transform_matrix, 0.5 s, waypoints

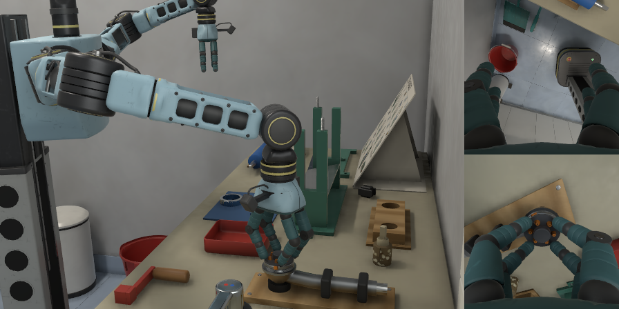R 485 -501 81, 0 0 -100, -70 71 0, 24, tips 19 -19 131, 19 21 131, -19 19 131, -19 -18 131. L 402 404 316, 0 0 -100, 0 -100 0, 112, tips 19 66 131, 19 -66 131, -19 -66 131, -19 66 131. Base. Camera 357 -1327 485, 6 96 -26, 100 -7 -4
right matrix: -0.711 -0.703 -0.002 0.485 -0.703 0.711 -0.002 -0.501 0.003 0.000 -1.000 0.081; gripper: 0.024; thumb: 0.019 -0.019 0.131; index: 0.019 0.021 0.131; middle: -0.019 0.019 0.131; ring: -0.019 -0.018 0.131
left matrix: 1.000 0.001 -0.001 0.402 0.001 -1.000 -0.001 0.404 -0.001 0.001 -1.000 0.316; gripper: 0.112; thumb: 0.019 0.066 0.131; index: 0.019 -0.066 0.131; middle: -0.019 -0.066 0.131; ring: -0.019 0.066 0.131
base: 0.000 0.000 0.000

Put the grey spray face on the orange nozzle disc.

right matrix: -0.711 -0.703 -0.002 0.485 -0.703 0.711 -0.002 -0.501 0.003 0.000 -1.000 0.082; gripper: 0.054; thumb: 0.018 -0.037 0.131; index: 0.019 0.037 0.131; middle: -0.019 0.037 0.131; ring: -0.019 -0.037 0.131
